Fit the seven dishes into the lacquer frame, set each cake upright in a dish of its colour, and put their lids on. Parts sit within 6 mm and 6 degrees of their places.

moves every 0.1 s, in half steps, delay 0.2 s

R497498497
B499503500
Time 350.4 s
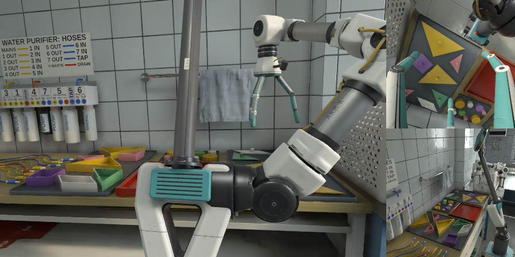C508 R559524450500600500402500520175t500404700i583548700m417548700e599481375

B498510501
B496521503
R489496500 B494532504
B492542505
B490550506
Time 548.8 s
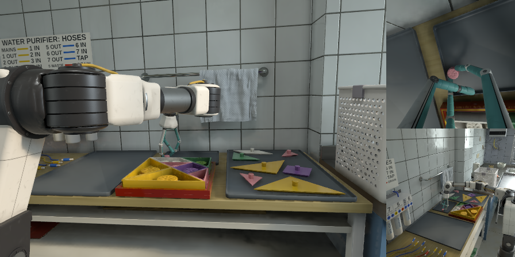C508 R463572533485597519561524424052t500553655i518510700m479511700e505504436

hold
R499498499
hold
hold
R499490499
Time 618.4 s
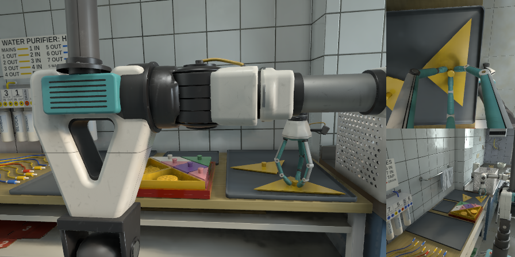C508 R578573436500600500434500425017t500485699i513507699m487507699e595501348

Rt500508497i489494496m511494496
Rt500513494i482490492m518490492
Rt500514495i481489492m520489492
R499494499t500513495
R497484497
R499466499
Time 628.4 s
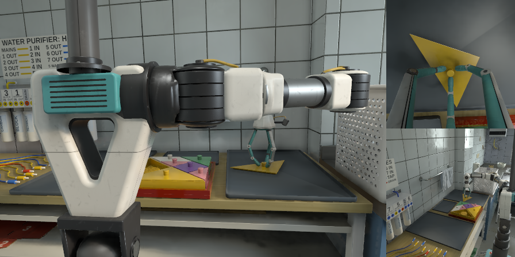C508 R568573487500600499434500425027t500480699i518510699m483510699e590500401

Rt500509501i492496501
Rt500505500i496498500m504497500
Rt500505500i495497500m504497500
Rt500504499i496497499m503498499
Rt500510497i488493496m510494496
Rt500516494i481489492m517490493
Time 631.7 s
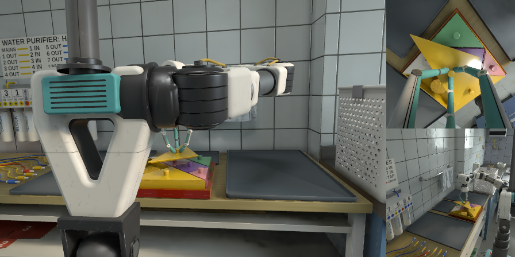C508 R476552473501600500520500402010t500492697i512503699m488507699e555489445

R408522481500474503500
R437528487500482503500i476495491
R467526491
R486518495500496500500
Rt500508497i476496491m523491490
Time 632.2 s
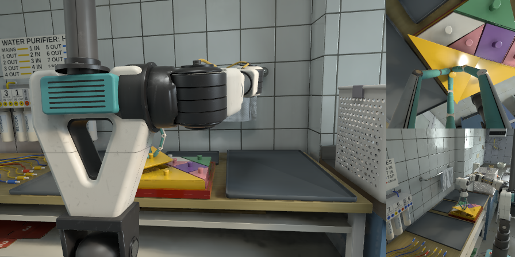C508 R455556469500600500539500408010t500493697i511504699m487507699e541491453

hold
hold
Rt500507498i476495491m524492490
hold
Rt500506498i476495491
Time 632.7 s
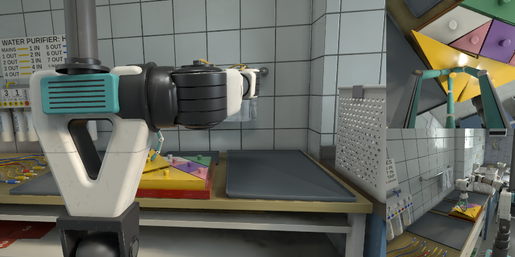C508 R454558469500600500540500408010t500493697i510506699m486507700e541492453

Ri477496491m525493490
R497496500499498499500t500505498
R494496503494494497500t500504499
R494494506487490496500m525494490
R493494510483486495500i477496491
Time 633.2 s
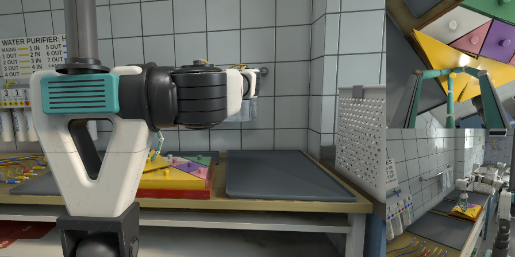C508 R454558469500600499540499409010t500493697i510506699m486507700e540492454

R495494509483486495500t499503499
R495496509486488495500i478497492m524495490
R496496504490492496500t499502499i479497492
Rm524495491
Rt499503499i478496492m525495490
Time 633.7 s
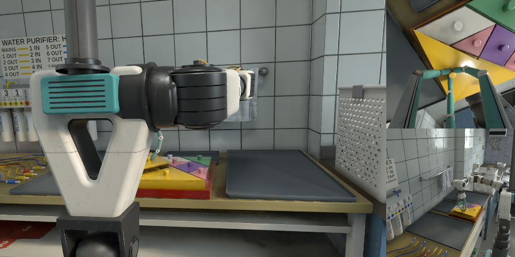C508 R454558470504599488548488413010t500493698i510506699m486507699e535493456

Rt499504499i476495491m526494490
Rt499504499m527494489
Rt499503499i476496491
Rt499503499
Rt499503499
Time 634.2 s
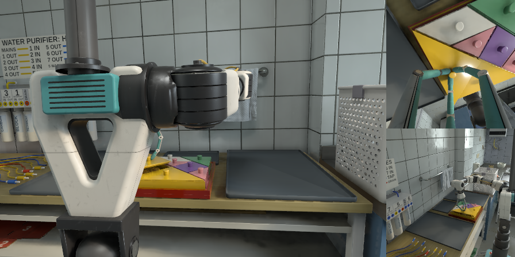C508 R453558471505599487549486414010t500493698i511506699m486507699e535493456

R497498497t499503499
R497500497503500500500t499503499
R497508497506500500500t499503499
R498516496507502501500t499503499
R498520496t499503499
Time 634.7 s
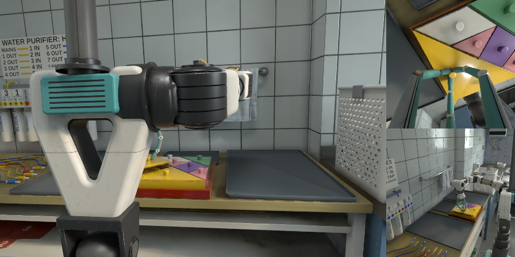C508 R453558471505599488549487414010t500493698i511506699m487507699e535493456

R498518496t499503499i476495491
R497512497t499503499
R497506497t499503499
Rt499503499m527495490
Rt499503499
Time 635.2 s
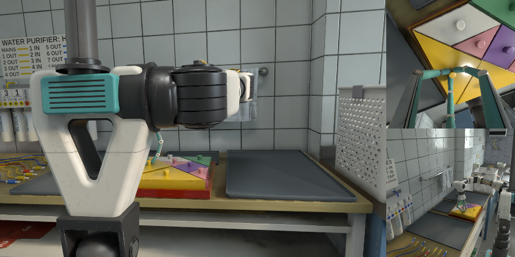C508 R453562471504599490548490413010t500493698i511506699m487508699e536495456

Rt499503499
Rt499503499
R497498497t499502500i482496494m519494493
Rt500501500i494499498m507499498
Rt500499500i500501500m500501500
Ri501501500m499501500
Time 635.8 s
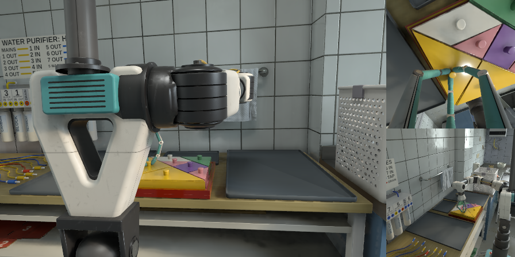C508 R453563470504599490548490413011t500493698i511506699m486508699e536495456

Rt500498500i501501500m499501500
Rt500497500i501501500m499501500
Rt500492500i504503499m496503499
Rt500491501i505503500m495503500
Rt500493501m497502500
Rt500496501i501500500m501500500
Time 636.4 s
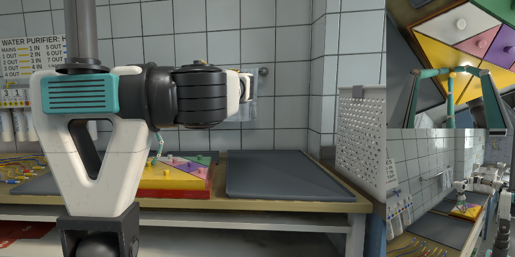C508 R453563470504599490548490413026t500484698i516510699m481511699e536495456

R499496499m502499500
R499490499
R499480499t500498500m501499500
R499460499t500499500
R503442497503500500500
R517424494506500503500
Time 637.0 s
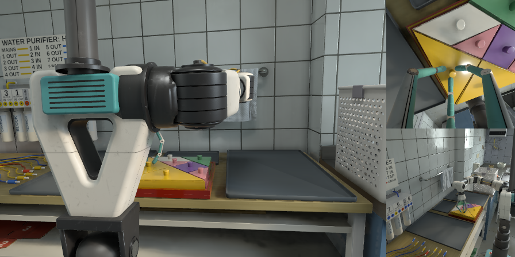C508 R453561470504599490548490413028t500479699i517510699m482511699e536494456

R534416488509500503500
R548416485510500504500
R551424485511500505500
R542440488510500504500
R532456489509500503500
